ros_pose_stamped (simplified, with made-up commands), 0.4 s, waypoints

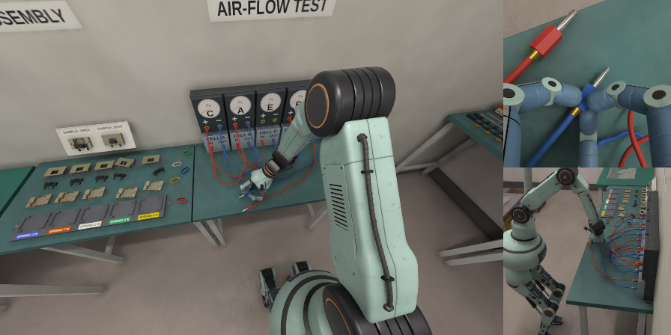R 389 160 19, -11 61 -79, 79 54 30, 9, tips 0 -14 133, 7 4 130, -12 8 133. Base. Head -10 54. Camera 46 197 692, 58 -10 -81, -17 -98 0
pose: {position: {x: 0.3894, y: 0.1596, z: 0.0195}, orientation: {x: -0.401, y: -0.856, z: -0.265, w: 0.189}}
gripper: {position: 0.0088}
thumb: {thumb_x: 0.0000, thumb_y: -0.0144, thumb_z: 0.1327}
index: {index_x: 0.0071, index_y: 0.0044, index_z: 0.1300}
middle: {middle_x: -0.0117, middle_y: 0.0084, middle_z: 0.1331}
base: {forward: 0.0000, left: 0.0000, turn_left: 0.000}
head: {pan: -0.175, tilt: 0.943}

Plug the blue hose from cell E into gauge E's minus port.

pose: {position: {x: 0.3894, y: 0.1596, z: 0.0225}, orientation: {x: -0.400, y: -0.856, z: -0.266, w: 0.189}}
gripper: {position: 0.0000}
thumb: {thumb_x: 0.0000, thumb_y: -0.0108, thumb_z: 0.1304}
index: {index_x: 0.0075, index_y: 0.0046, index_z: 0.1312}
middle: {middle_x: -0.0078, middle_y: 0.0042, middle_z: 0.1299}
base: {forward: -0.0002, left: 0.0000, turn_left: 0.000}
head: {pan: -0.177, tilt: 0.940}
